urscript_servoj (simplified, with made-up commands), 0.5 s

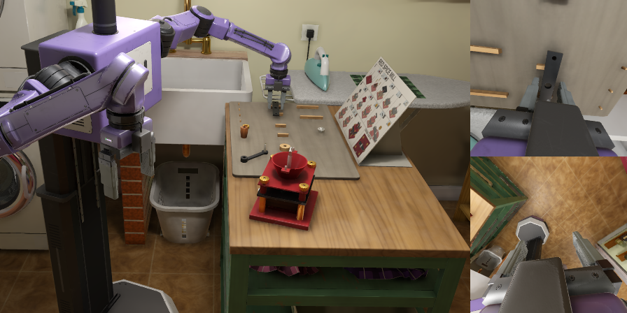R joints 147 97 60 123 -14 -156 108, 351 -413 309, 0 0 -100, -21 -98 0, 94. L joints 69 92 85 69 -57 -79 -76, 355 695 41, 0 0 -100, -95 -30 0, 39. Torso joints 830. Base. Camera 823 -1181 851, -28 83 -48, 94 34 4
right: servoj([2.5714, 1.6968, 1.0417, 2.1454, -0.2365, -2.7154, 1.8900])
right: rq_move(0)
left: servoj([1.2114, 1.6046, 1.4901, 1.1996, -0.9964, -1.3794, -1.3181])
left: rq_move(148)
set_torso([0.830])
set_base([0.000, 0.000, 0.0000])

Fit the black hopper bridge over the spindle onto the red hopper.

right: servoj([2.5718, 1.6958, 1.0408, 2.1451, -0.2376, -2.7139, 1.8892])
left: servoj([1.2065, 1.5964, 1.4807, 1.1904, -0.9943, -1.3621, -1.3293])
set_base([0.000, 0.000, -0.0002])
